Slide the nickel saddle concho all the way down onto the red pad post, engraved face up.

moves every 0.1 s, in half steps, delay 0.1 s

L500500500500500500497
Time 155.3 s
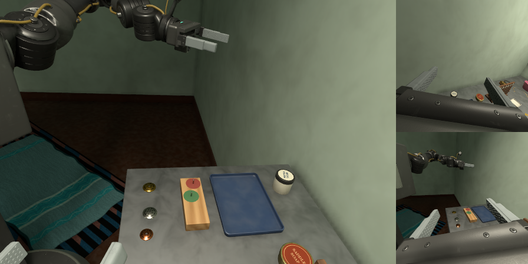C533 R475562285518507598594469485110e397567204 L522536411594507466465500406110e420518487

L501510494502504501500
L504528483505508505494
L504552466508516508500
L501572452513522509494
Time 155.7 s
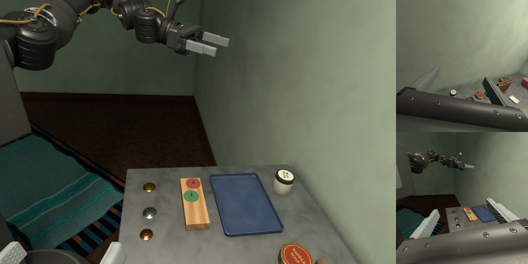C533 R475562285518507598594469485110e397567204 L522539408592510462462502408102e421519487

L494586442515526513500
L484596436518530514494
L476600434520532516500
L469602431520532516493
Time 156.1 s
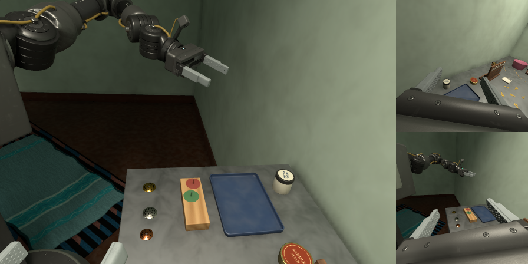C533 R475562285518507598594469485110e397567204 L521554399584520450448507415090e430524487

L464600435518532514500
L460600436518532516494
L454596437518532516500
L450594438518532516494
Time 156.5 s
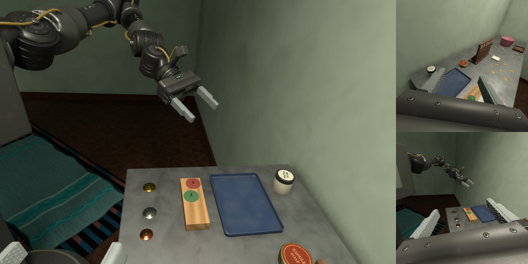C533 R475562285518507598594469485110e397567204 L514574386569535437430511429077e441530485

L449594440518532516500
L447596441520532516494
L445596443520532516500
L444594446520532516494
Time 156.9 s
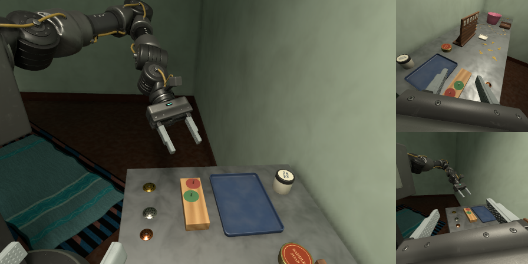C533 R475562285518507598594469485110e397567204 L504593374550550429415511448065e452538481

L444594446518532516500
L442596448518532516500
L447592453518530514500
L453586460517528512500
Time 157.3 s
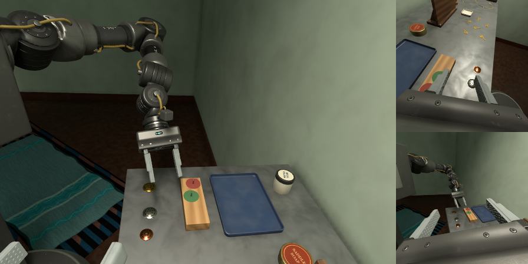C533 R475562285518507598594469485110e397567204 L492614362526565428404506471059e464550473

L461574468515524511500
L472558476513518509500e534536463
L482542484508514506500e525522469
L491528490505508505500
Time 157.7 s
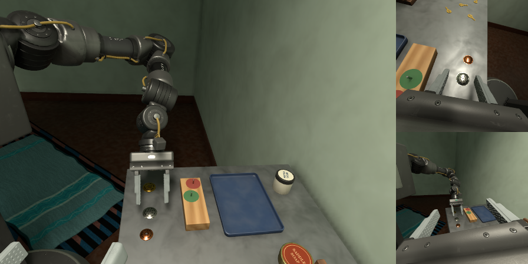C533 R475562285518507598594469485110e397567204 L485628356510572432401501486059e472561465

L495516495503504503500
hold
hold
L500498500500500500491
L500502498
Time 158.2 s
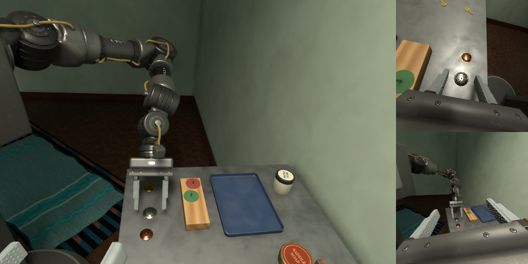C533 R475562285518507598594469485110e397567204 L484631355507574433401500489059e475563462

L499506496
L497510495500500500492
L497510497
L498510499
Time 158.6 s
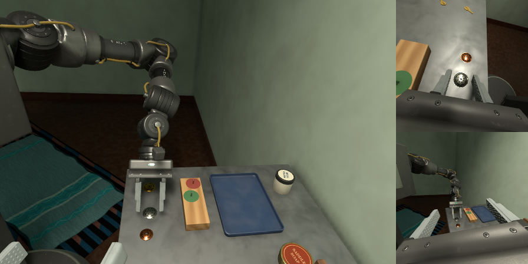C533 R475562285518507598594469485110e397567204 L484632354507574433401500489047e475564461

L500510498
L500510500
L500510500
L500508500
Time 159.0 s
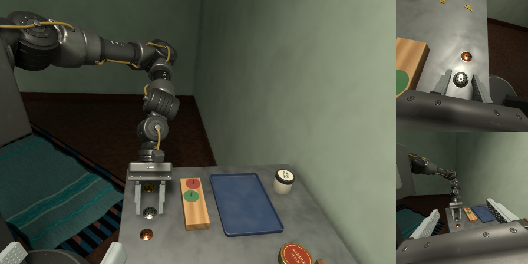C533 R475562285518507598594469485110e397567204 L484634354507574433401500489047e475565461

L500500500
hold
hold
hold
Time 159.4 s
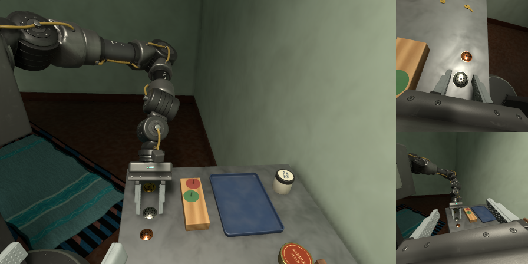C533 R475562285518507598594469485110e397567204 L484634354507574433401500489047e475565461

hold
hold
L500502500500500500495
L500502500500500500480
L498502500
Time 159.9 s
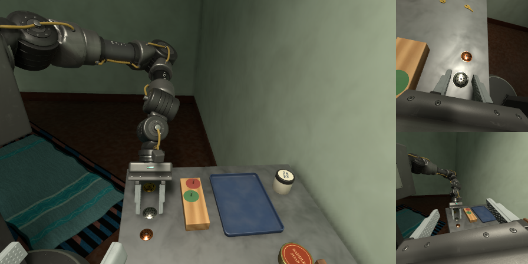C533 R475562285518507598594469485110e397567204 L484634354507574433401500489043e475565461

hold
hold
L498500500
L500488502500498500500
L503472503500496500500
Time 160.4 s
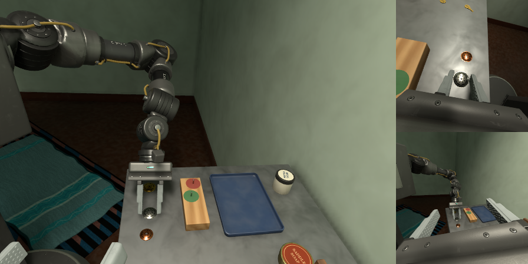C533 R475562285518507598594469485110e397567204 L484634354507574433401500489037e475565461

L513450513500492500500
L523438525500490500500
L540440546500488500500
L555452565500486500500
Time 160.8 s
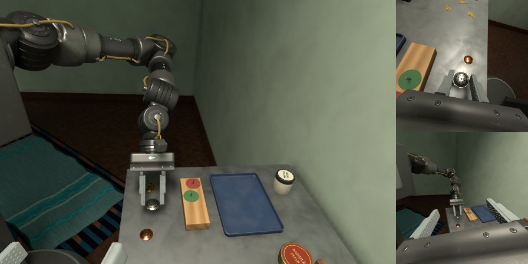C533 R475562285518507598594469485110e397567204 L485627356510574433401500485037e474560464

L566470577500486500500
L569484580500486500500
L565498575500486500500
L557508566500486500500
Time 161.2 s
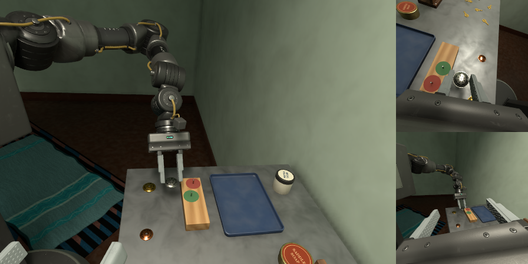C533 R475562285518507598594469485110e397567204 L498618370516574434403500476037e466550472

L544512553500490498500
L532510540501492498500
L523508525
L514506515500496500500
